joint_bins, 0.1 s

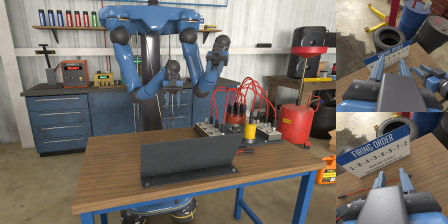R joints -40 14 118 -37 -100 39, 529 -12 265, 68 -19 -70, -27 -96 0, 40. L joints 8 26 128 38 -105 -19, 586 152 414, 64 -51 -57, -62 -79 0, 40. Torso joints 759. Base. Camera 1415 -261 515, -93 24 -30, 25 97 0

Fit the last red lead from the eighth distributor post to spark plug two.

129 128 128 129 128 128 107 127 128 127 127 128 128 108 128 128 128 128
